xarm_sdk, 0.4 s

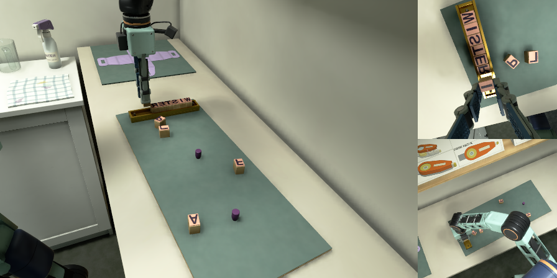R 356 403 86, 0 -1 -100, 29 -96 1, 25. Base. Camera 432 -331 476, 12 79 -60, 99 -12 5
arm.set_servo_cartesian([356.1, 403.2, 85.9, 179.6, 0.3, 16.6])
arm.set_gripper_position(153)
base.move(0.0, 0.0, 0.0)

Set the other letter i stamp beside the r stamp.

arm.set_servo_cartesian([356.4, 402.8, 83.4, 179.7, 0.2, 16.7])
arm.set_gripper_position(0)
base.move(-0.1, -0.2, 0.0)
